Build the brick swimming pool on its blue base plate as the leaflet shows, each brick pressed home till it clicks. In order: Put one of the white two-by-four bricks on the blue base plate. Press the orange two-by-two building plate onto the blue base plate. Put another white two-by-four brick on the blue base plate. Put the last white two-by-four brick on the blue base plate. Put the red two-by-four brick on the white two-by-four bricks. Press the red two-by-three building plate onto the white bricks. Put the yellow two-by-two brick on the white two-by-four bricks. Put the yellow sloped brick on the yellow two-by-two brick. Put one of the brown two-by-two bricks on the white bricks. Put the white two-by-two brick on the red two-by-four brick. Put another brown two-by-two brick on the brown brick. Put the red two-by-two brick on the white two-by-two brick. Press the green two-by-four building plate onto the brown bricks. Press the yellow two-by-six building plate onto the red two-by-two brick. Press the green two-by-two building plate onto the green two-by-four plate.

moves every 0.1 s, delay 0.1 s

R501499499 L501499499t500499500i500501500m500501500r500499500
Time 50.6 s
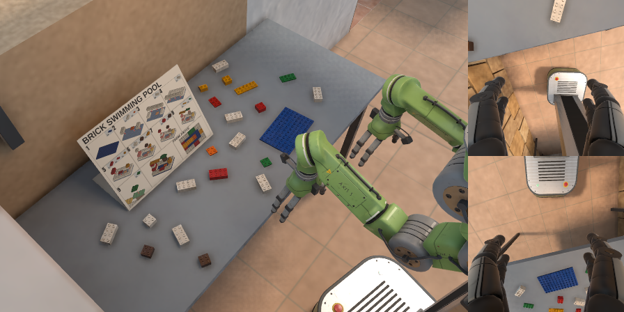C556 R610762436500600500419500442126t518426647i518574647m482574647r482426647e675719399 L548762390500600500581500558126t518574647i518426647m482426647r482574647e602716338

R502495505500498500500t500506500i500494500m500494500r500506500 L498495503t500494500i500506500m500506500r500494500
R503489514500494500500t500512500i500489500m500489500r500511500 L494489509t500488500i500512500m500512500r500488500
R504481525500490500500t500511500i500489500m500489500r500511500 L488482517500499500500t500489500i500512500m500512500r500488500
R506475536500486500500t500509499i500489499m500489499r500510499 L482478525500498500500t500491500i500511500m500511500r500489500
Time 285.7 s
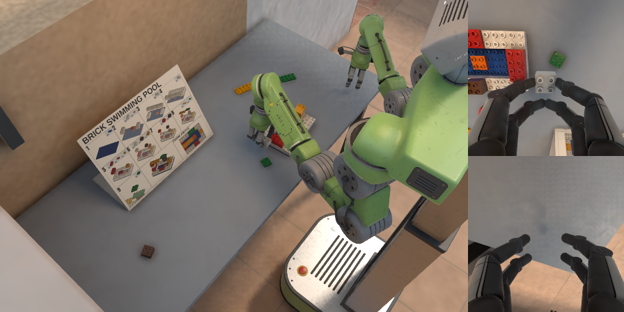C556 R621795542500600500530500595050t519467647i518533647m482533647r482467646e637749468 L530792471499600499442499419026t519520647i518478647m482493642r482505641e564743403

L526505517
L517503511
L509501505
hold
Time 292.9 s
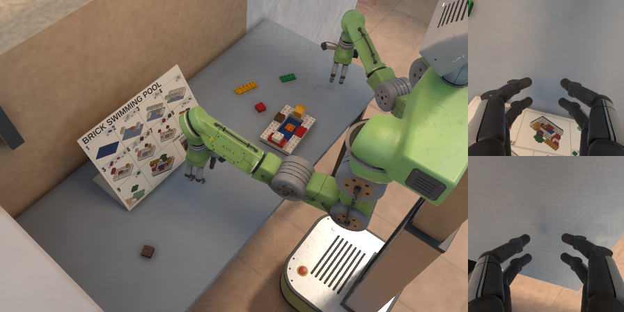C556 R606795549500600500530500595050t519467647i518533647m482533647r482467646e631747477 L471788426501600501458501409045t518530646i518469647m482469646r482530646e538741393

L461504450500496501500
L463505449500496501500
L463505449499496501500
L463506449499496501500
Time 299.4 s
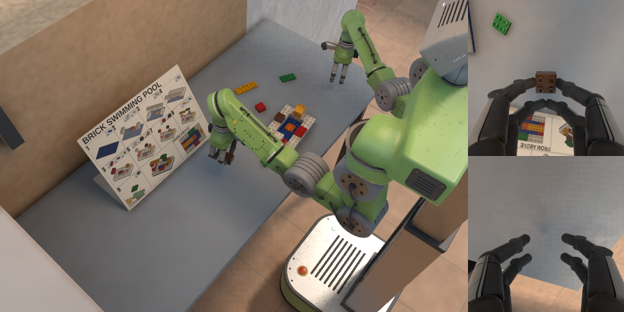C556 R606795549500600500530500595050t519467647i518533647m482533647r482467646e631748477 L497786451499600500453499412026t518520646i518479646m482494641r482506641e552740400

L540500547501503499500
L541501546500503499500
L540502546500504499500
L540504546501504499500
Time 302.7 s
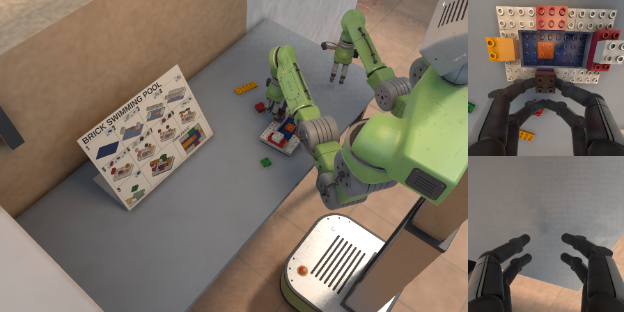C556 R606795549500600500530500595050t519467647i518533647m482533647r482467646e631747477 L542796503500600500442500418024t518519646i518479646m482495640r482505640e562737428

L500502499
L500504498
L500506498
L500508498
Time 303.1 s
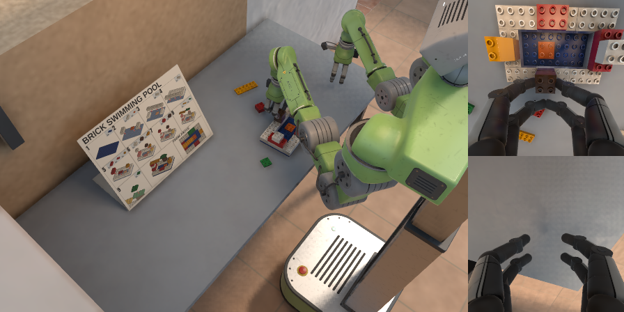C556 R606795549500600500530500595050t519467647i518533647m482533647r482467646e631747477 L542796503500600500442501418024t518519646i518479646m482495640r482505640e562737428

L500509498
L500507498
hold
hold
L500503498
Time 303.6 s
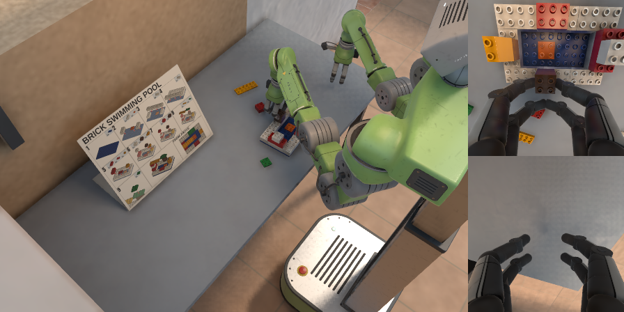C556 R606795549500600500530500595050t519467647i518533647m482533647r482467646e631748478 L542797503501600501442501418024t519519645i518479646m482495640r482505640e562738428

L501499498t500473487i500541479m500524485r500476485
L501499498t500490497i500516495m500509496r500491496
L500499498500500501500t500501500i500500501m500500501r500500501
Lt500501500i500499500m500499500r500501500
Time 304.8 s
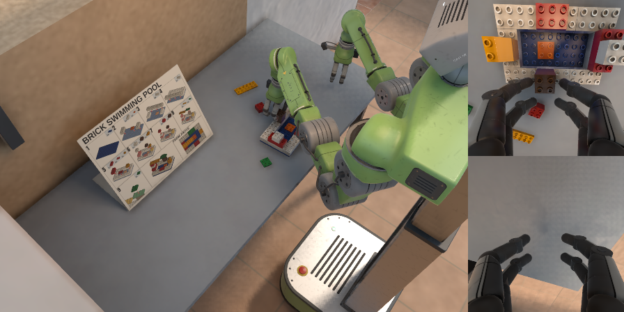C556 R606795549500600500530500595050t519467647i518533647m482533647r482467646e631747477 L542797503500600500442500418040t519528647i518471646m482475646r482525646e562737428

Lm500498500
hold
Lm500499500r500501500
R499498498t500502500i500498500m500498500r500502500 L501498499
R490496495500497500500t500504499i500494499m500494499r500506499 L501493499
R479493491500493500500t500502500i500498500m500498500r500502500 L500487499
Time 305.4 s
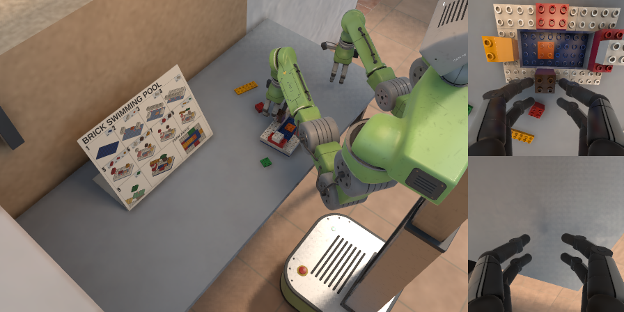C556 R605795549500600500529500596048t519468647i518532647m482532647r482468646e631747477 L542796503500600500442500418039t519527647i518472646m482473646r482527646e563737428

R466490486500489500500t500505499i500493499m500493499r500507499 L500482499
R456489482500486500500t500499500i500501500m500501500r500499500 L497480496
R451492480500484500500 L481484483
R448495479500483500500r500497501 L465490468
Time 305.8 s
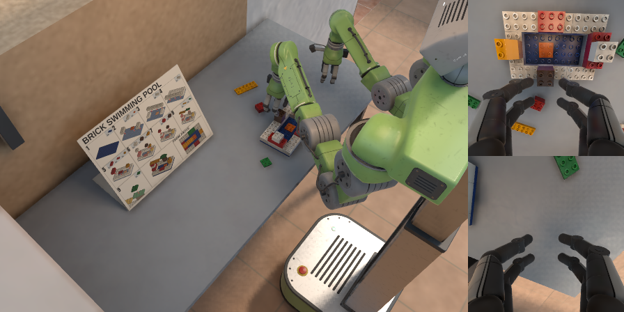C556 R589791543500600500512500599041t519471646i518528646m482528646r482472646e625744477 L540789502500600500442500418039t519527647i518472646m482473646r482527646e561734426

R447498478500483501500 L456494461
R447499478500483501500 L454495459
R448500479500483501500 L453496459
R448501480500483501500 L453497460
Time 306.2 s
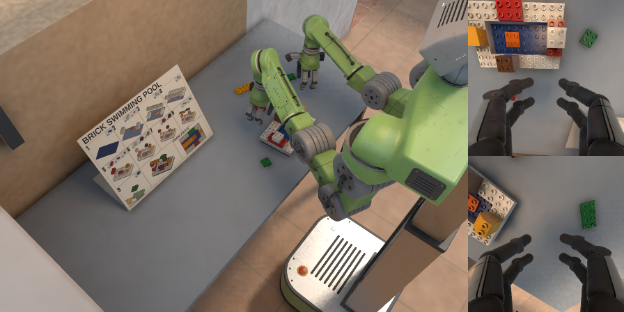C556 R566791534501600500485500599045t519469646i518530646m482530646r482469647e615743478 L521786485500600501442501418039t519527647i518472646m482473646r482527646e555735416

R448504479500483501500 L453499460
R449507480500484501500 L454501459
R456509483500486501500 L456501457
R464509485500488501500 L459501454
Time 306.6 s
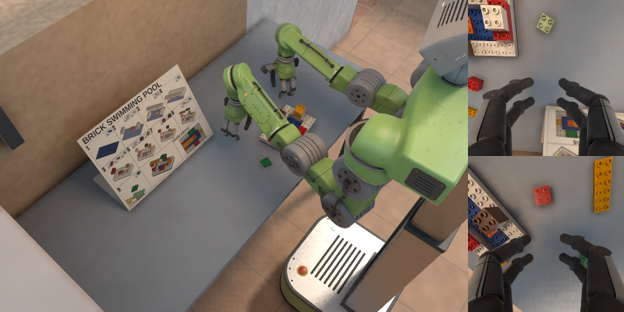C556 R543793525501600500461501592045t519469646i518530646m482530646r482469647e602742480 L500786468500600501442501418039t519527647i518472646m482473646r482527646e548736408

R475507489500491501500 L465502450
R485505493501494502500 L471502447
R494503497 L478502443
R499500499500500501500 L483502441
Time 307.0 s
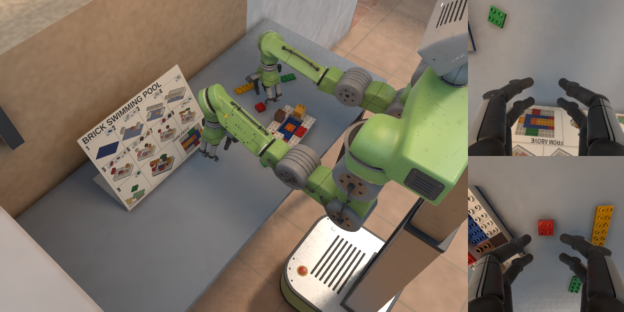C556 R532797521501600500450500587045t519469646i518530646m482530646r482469647e597742479 L485787445500600501442501418039t519527647i518472646m482473646r482527646e546739398

L488503441
L492504440
L493505440
R501500500 L493506439
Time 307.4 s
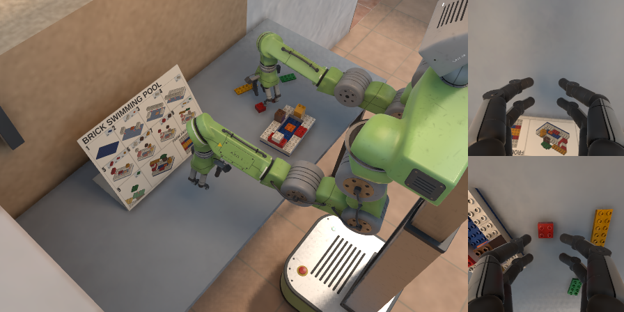C556 R532797521500600500451500587045t519469646i518530646m482530646r482469647e597742480 L479789419500600501442501418039t519527647i518472646m482473646r482527646e549742387

L493508440
L493509442
L494509448
L495508457
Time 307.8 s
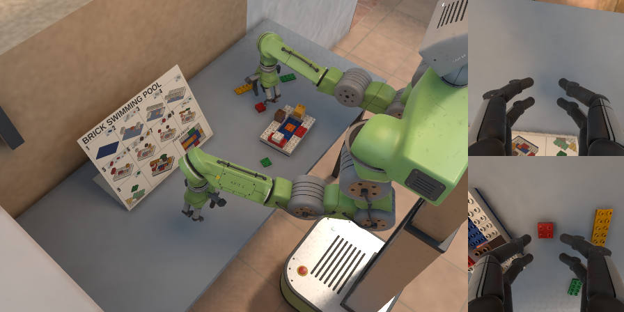C556 R532797521500600500451500587045t519469646i518530646m482530646r482469647e597742480 L476793393500600501442501418039t519527647i518472646m482473646r482527646e551745380

L496506470
L498504481
L500501491
L501500497
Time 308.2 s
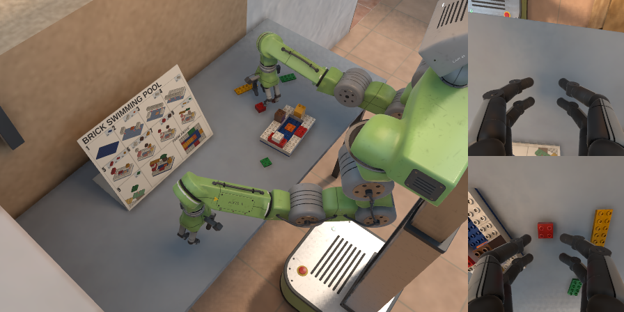C556 R532797521500600500451500587045t519469646i518530646m482530646r482469647e597742480 L474795381500600501442501418039t519527647i518472646m482473646r482527646e550747377

hold
hold
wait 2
L502499501
hold
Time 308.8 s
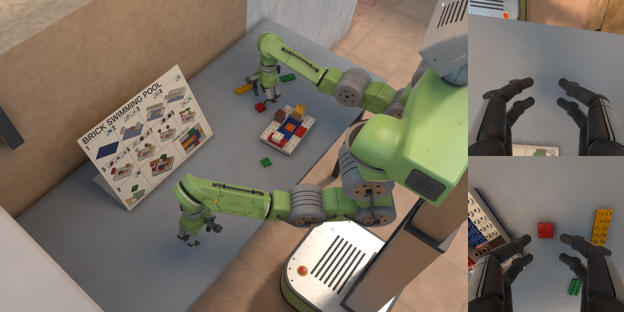C556 R532797521500600500451500587045t519469646i518530646m482530646r482469647e597742480 L474795381500600500442500418039t519527647i518472646m482473646r482527646e550747377

L502499501
hold
L501499500
hold
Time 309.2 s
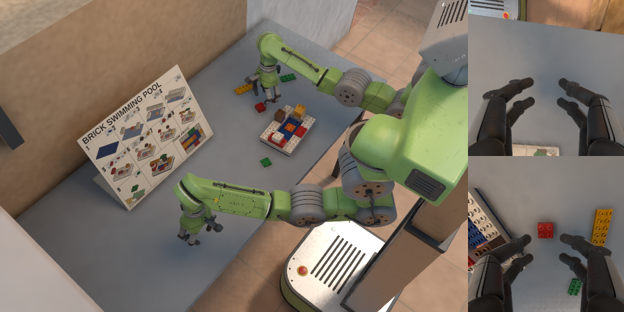C556 R532797521500600500451500587045t519469646i518530646m482530646r482469647e597742480 L474795381500600500442500418039t519527647i518472646m482473646r482527646e550747378

R501504500
R501514500 L501499500
R501520499
R502520499
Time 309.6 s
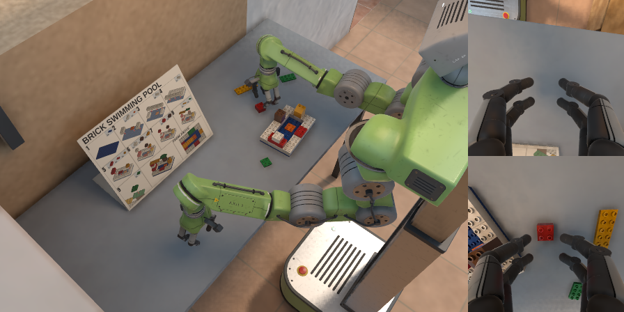C556 R532802521500600500451500587045t519469646i518530646m482530646r482469647e597744480 L474795381500600500442500418039t519527647i518472646m482473646r482527646e550747378

R502516500
R501511500
R501506500
hold
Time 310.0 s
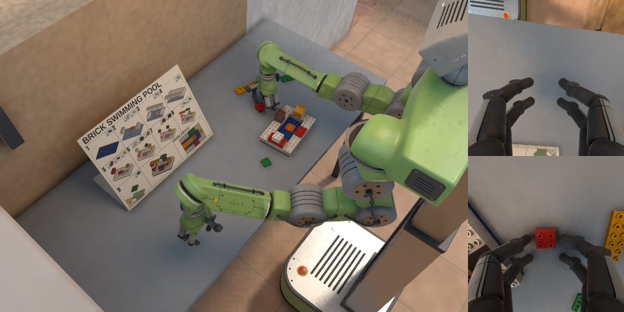C556 R532808521500600500451500587045t519469646i518530646m482530646r482469647e597747479 L474795381500600500442500418039t519527647i518472646m482473646r482527646e550747378

hold
hold
Rt500505501i500495501m500495501r500506500
Rt500510501i500490501m500489501r500512500
Rt500511500i500488500m500488500r500512500
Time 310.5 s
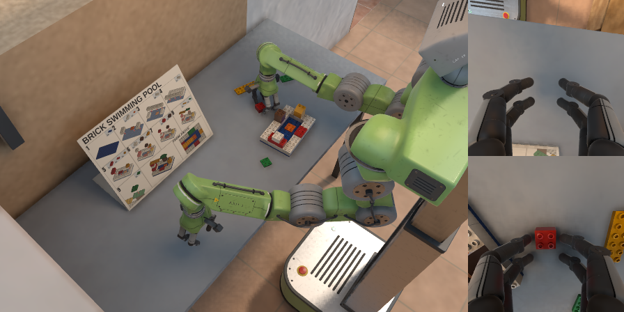C556 R532808521500600500451500587037t519474647i518527647m482526647r482474647e598747479 L474795381500600500442500418039t519527647i518472646m482473646r482527646e550747378

Rt500513500i500487500m500487500r500513500
Rt500504498i500494498m500495498r500505498
Rt500509496i500487494m500490495r500510495
Rt500514493i500478490m500484492r500515492
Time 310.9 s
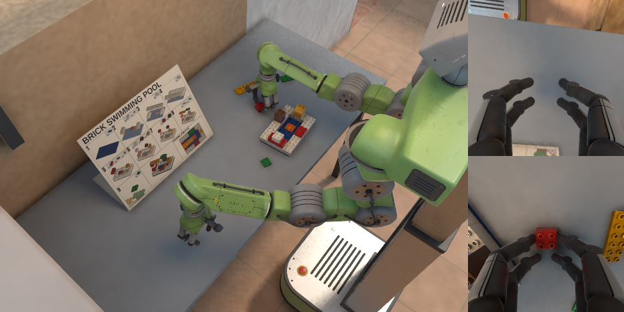C556 R532808521500600500451500587027t519479647i518522647m482515645r482486645e598747479 L474795381500600500442500418039t519527647i518472646m482473646r482527646e550747378

Rt500515494i500478491m500485493r500514493
Rt500516494i500477492m500489496r500511496
Rr500507498
hold
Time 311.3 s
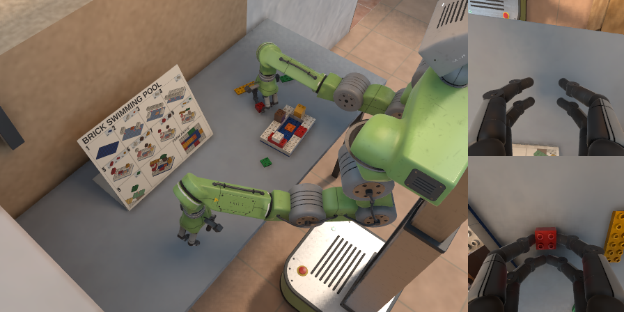C556 R532808521500600500451500587026t519479646i518521646m482506642r482494642e598747479 L474795381500600500442500418039t519527647i518472646m482473646r482527646e550747378

hold
R501493500
R501487500
R501481500
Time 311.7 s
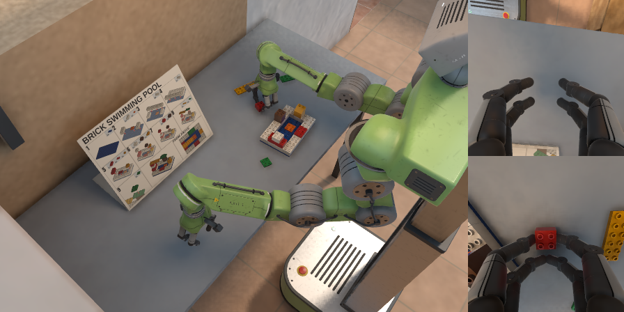C556 R532805521500600500451500587026t519479646i518521647m482506642r482494642e598745479 L474795381500600500442500418039t519527647i518472646m482473646r482527646e550747378

R501477499
R501475499
R501477500
R501482500
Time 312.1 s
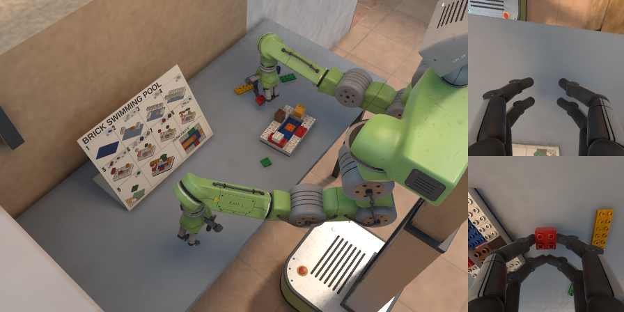C556 R532795521500600500451500587026t519479646i518521647m482506642r482494642e597741479 L474795381500600500442500418039t519527647i518472646m482473646r482527646e550747378

R502487500
R501493500
hold
hold
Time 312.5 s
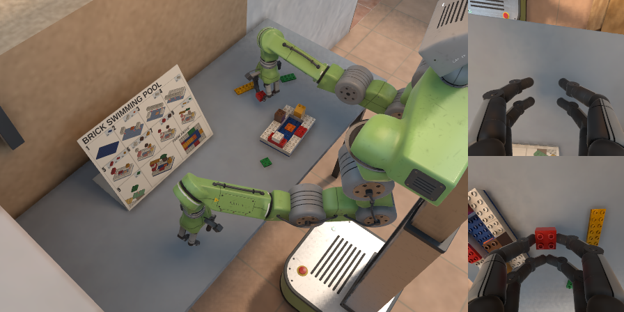C556 R532792521500600500451500587026t519479646i518521647m482506642r482494642e597739480 L474795381500600500442500418039t519527647i518472646m482473646r482527646e550747378

B501496500
B504485500
B508470500
B511458500
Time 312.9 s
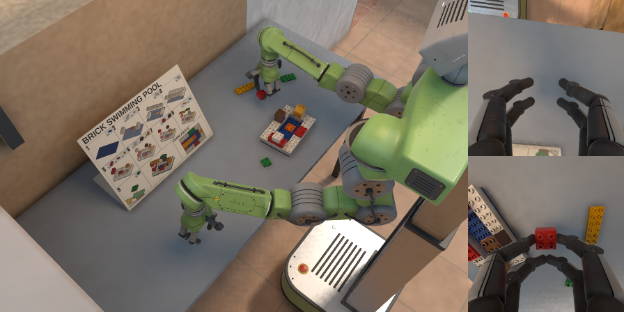C556 R535791526501600501451499587026t519479646i518521647m482506642r482494642e600739486 L476796386500600501442501418039t519527647i518472646m482473646r482527646e553747384

B513450500
B513449500
B512453501
B509464501
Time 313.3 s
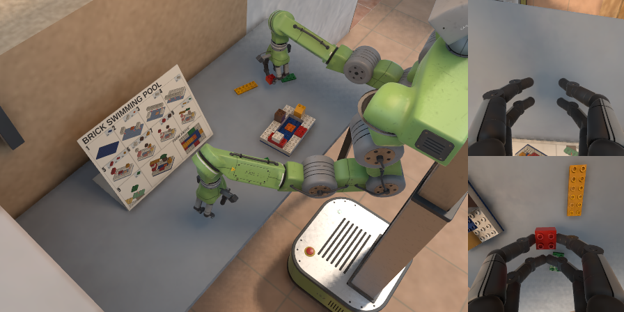C556 R545792548500600500451500587026t519479646i518521647m482506642r482494642e609739506 L487795408500600499442499418039t519527647i518472646m482473646r482527646e563747404

B506479500
hold
hold
hold
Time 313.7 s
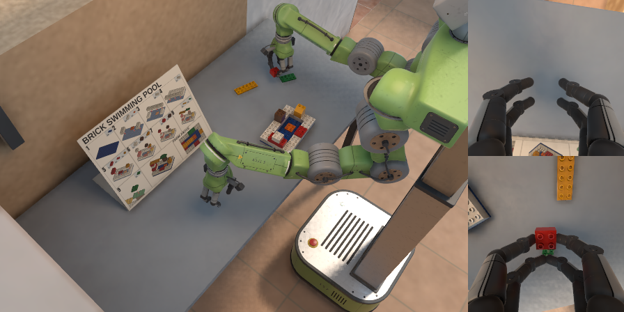C556 R547792552500600500451500587026t519479646i518521647m482506642r482494642e612739511 L489795412500600500442500418039t519527647i518472646m482473646r482527646e565747409

hold
hold
hold
hold
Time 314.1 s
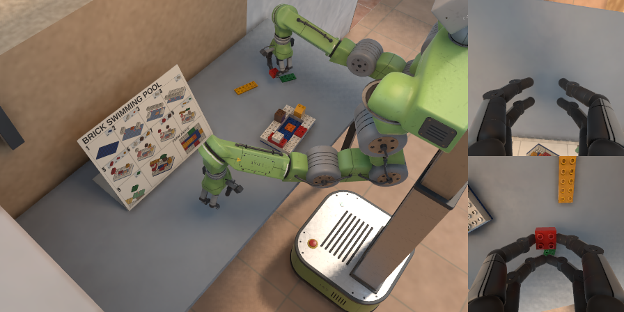C556 R547792552500600500451500587026t519479646i518521647m482506642r482494642e612739511 L489795412500600500442500418039t519527647i518472646m482473646r482527646e565747409

hold
hold
hold
R501496490500498500500
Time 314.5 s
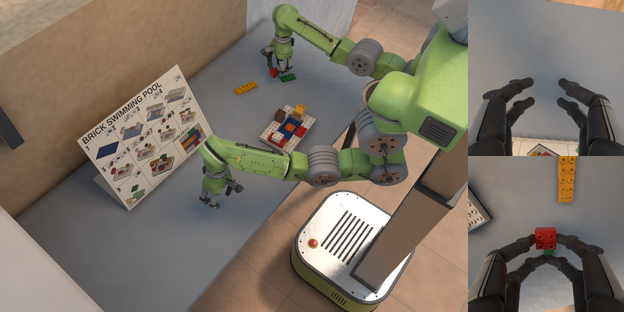C556 R547792552500600500451500587026t519479646i518521647m482506642r482494642e612739511 L489795412500600500442500418039t519527647i518472646m482473646r482527646e565747409

R501492479500496500500
R500488466500494500500
R500487455500493500500
R500490449500492500500
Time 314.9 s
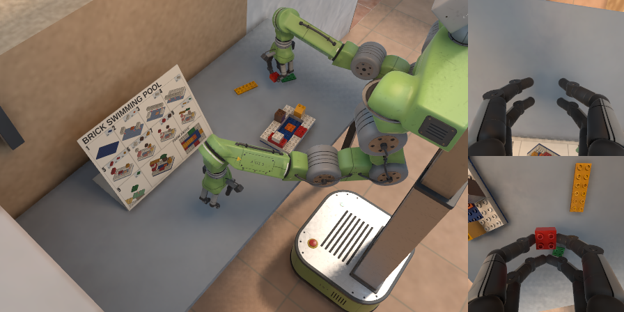C556 R547787538500600501443499582026t519479646i518521647m482506642r482494642e615738503 L489795412500600500442500418039t519527647i518472646m482473646r482527646e565747409

R499493447499491500500
R499495447499491499500
R499497446499491499500
R499499446499490500500
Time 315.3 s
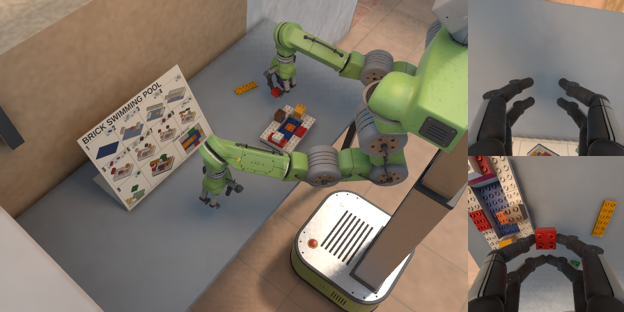C556 R546785515500600501433499574026t519479646i518521647m482506642r482494642e619737493 L489795412500600500442500418039t519527647i518472646m482473646r482527646e565747409

R499500446499490500500
R500502446499491500500
R500504447499491500500
R500506454499492500500
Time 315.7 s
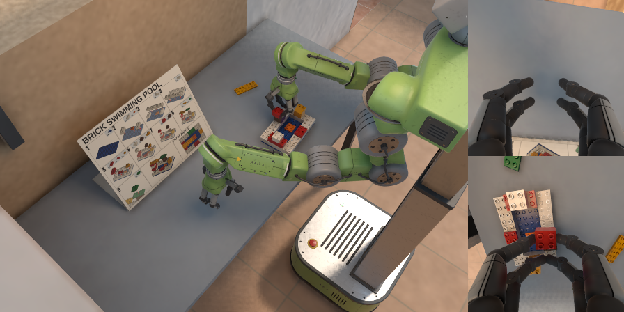C556 R545786491499600501423499563026t519479646i518521647m482506642r482494642e621738485 L489795412500600500442500418039t519527647i518472646m482473646r482527646e565747409

R500508463499494499500
R500507474499496500500
R500504483499497500500
R501502492
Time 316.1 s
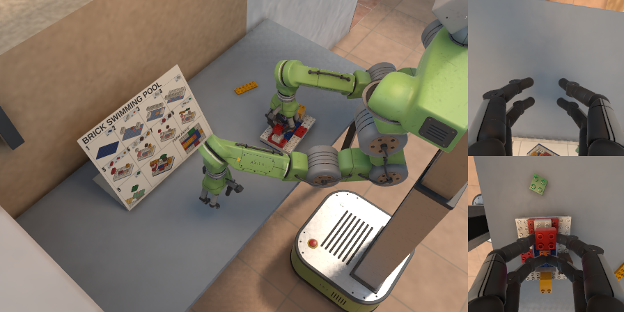C556 R544789478500600501418500558026t519479646i518521647m482506642r482494642e620738482 L489795412500600500442500418039t519527647i518472646m482473646r482527646e565747409

Re497521499
R502500500
hold
Rt500519493i500472488m500488494r500511494
R501502500t500530486i500458476m500475484r500525484
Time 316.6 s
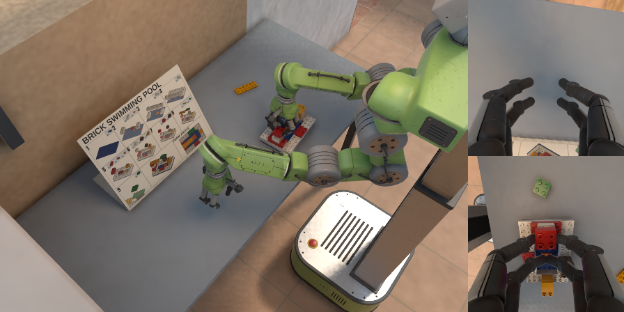C556 R544789478500600500418500557026t519479646i518521647m482506642r482494642e620738481 L489795412500600500442500418039t519527647i518472646m482473646r482527646e565747409

R501504500t500535480i500452468m500469477r500531477
Rt500536480i500450467m500468476r500532476
R501500500t500536480
R501499500500500501500i500450466
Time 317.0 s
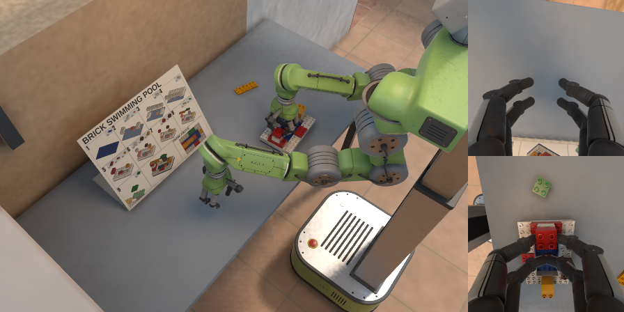C556 R544791478501600500418500557024t519481646i518521646m482505641r482495641e620739481 L489795412500600500442500418039t519527647i518472646m482473646r482527646e565747409

hold
hold
R502500499
R502501499
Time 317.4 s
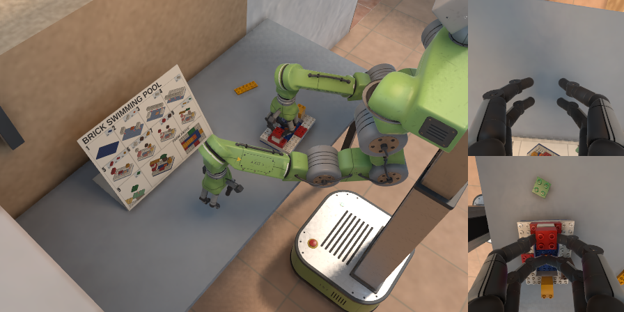C556 R544791477500600500418500557024t519481646i518521646m482504641r482495641e621739481 L489795412500600500442500418039t519527647i518472646m482473646r482527646e565747409

R501502500
R501503500
R502504500
R502507500
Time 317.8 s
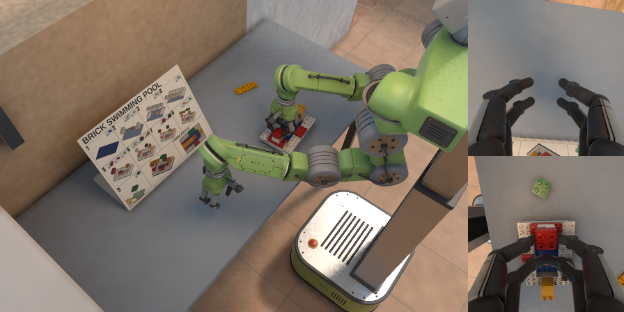C556 R544791477499600500418500557024t519481646i518521646m482504641r482495641e621740481 L489795412500600500442500418039t519527647i518472646m482473646r482527646e565747409

R502509500
R502510500
hold
hold
